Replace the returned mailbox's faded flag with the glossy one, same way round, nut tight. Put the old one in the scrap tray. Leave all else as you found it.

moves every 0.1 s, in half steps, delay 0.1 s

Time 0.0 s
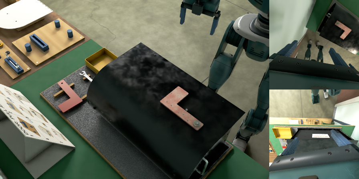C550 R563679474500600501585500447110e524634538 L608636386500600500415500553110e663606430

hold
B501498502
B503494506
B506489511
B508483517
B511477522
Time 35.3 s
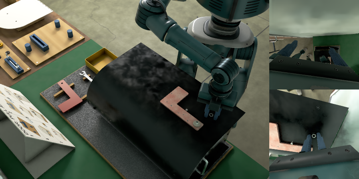C550 R568711396500600500593500463020e517645450 L612627374527594481413515453110e642601439

R488450492500508500500
R464456476500516500500
R438480461500522500500
R437498459500520500500
R453504469500514500500
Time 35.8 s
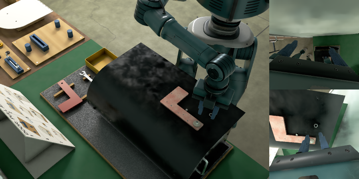C550 R559703390500600500588500452032e515642451 L612627374527594481413515453110e642601439

R476502484
R492500496
hold
hold
R502514499
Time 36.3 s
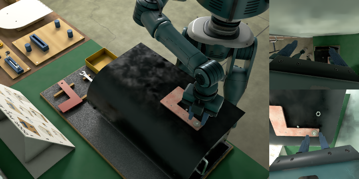C550 R554703387500600500586500448032e515643451 L612627374527594481413515453110e642601439

R503526500
R504528502
R504522502
R503514500
hold
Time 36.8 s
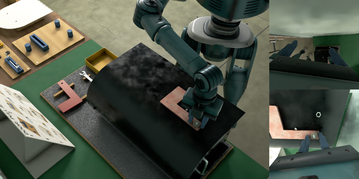C550 R555709387500600500586500448032e515645451 L612627374527594481413515453110e642601439

hold
R500500500500500500494
hold
R500500500500500500494
R500500500500500500494
hold
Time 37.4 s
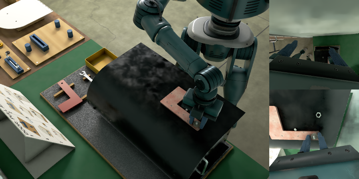C550 R555709387500600500586500448022e515645450 L612627374527594481413515453110e642601439

R500500500500500500494
hold
R500500500500500500494
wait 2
R500486500
R501472502500502500500
R506468516500510500500
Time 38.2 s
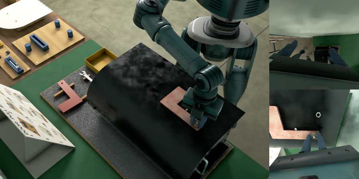C550 R555707387500600500585500448021e515645451 L612627374527594481413515453110e642601439

R511472535502524499500
R517482554502554499500
R522498566500578500500e468476522
R519520560500586500500e476482518
R515536545502580499500
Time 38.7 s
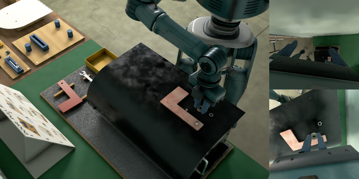C550 R559704401500600499547500412021e508638455 L612627374527594481413515453110e642601439

R508542525502552499500
R504538507502522499510
R501522502500508500509
hold
hold
